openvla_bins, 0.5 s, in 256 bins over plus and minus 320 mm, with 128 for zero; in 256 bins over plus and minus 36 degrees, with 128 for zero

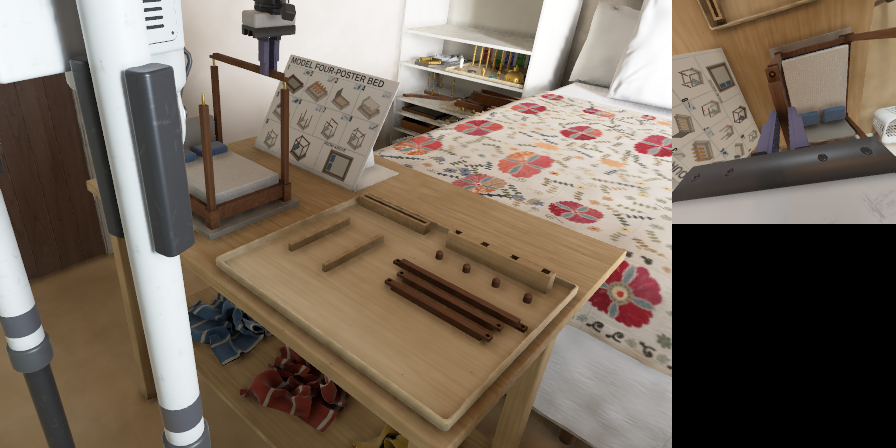R -150 -344 1114, -9 85 52, -69 32 -64, 13. Base. Camera 571, 5 -87 -49

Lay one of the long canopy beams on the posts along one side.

128 133 131 128 128 128 15 128 128 128
